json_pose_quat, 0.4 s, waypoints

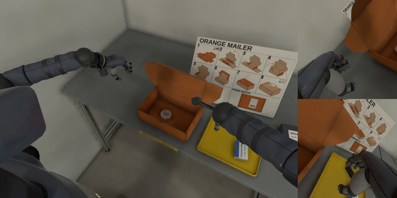R 598 -209 981, 0 1 -100, 100 -10 0, 59, tips 15 12 124, 21 85 126, 4 86 125, -12 86 122, -27 87 109. L 607 265 1027, 16 -7 -98, -91 37 -18, 40, tips 15 -20 124, 21 -75 125, 4 -74 125, -13 -75 122, -27 -77 110. Base. Camera 111 -223 1675, 51 37 -78, 51 -86 -7
{"right": {"position": [0.598, -0.209, 0.981], "rotation": [0.003, -0.741, -0.671, -0.002], "gripper": 0.059, "thumb": [0.015, 0.012, 0.124], "index": [0.021, 0.085, 0.126], "middle": [0.004, 0.086, 0.125], "ring": [-0.012, 0.086, 0.122], "little": [-0.027, 0.087, 0.109]}, "left": {"position": [0.607, 0.265, 1.027], "rotation": [0.049, -0.555, 0.827, -0.074], "gripper": 0.040, "thumb": [0.015, -0.020, 0.124], "index": [0.021, -0.075, 0.125], "middle": [0.004, -0.074, 0.125], "ring": [-0.013, -0.075, 0.122], "little": [-0.027, -0.077, 0.110]}, "base": [0.000, 0.000, 0.000]}

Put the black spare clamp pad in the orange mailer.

{"right": {"position": [0.637, -0.255, 0.961], "rotation": [-0.001, -0.835, -0.551, 0.000], "gripper": 0.047, "thumb": [0.016, 0.022, 0.123], "index": [0.021, 0.079, 0.125], "middle": [0.004, 0.081, 0.124], "ring": [-0.012, 0.081, 0.122], "little": [-0.027, 0.083, 0.109]}, "left": {"rotation": [0.050, -0.556, 0.826, -0.074]}, "base": [0.000, 0.000, 0.001]}
